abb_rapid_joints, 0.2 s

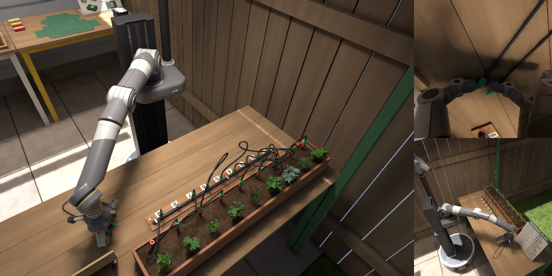R joints 36 78 -7 35 -18 86 137, 642 -458 834, -7 5 -100, -92 38 8, 23, tips 0 -25 158, 30 123 159, 0 22 160, -30 124 158. Torso joints 800. Base. Camera 1258 -405 1873, -59 39 -70, 52 85 4
MoveAbsJ [36.1,78.1,-6.7,34.9,-18.2,85.6,137.2], vmax, fine, tool0;
g_MoveTo 23.4;
Set_thumb [0.0,-24.5,157.8];
Set_index [30.3,122.7,158.8];
Set_middle [0.0,22.2,159.7];
Set_ring [-30.3,123.9,157.8];
Set_torso [800.2];
Set_base [0.0,0.0,0.0];

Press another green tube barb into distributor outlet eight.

MoveAbsJ [36.1,78.7,-6.7,34.8,-17.9,84.9,137.5], vmax, fine, tool0;
g_MoveTo 14.6;
Set_thumb [0.0,-20.1,157.8];
Set_index [30.3,124.8,157.3];
Set_middle [0.0,18.3,159.7];
Set_ring [-30.3,124.9,156.8];
Set_base [0.1,0.0,0.0];
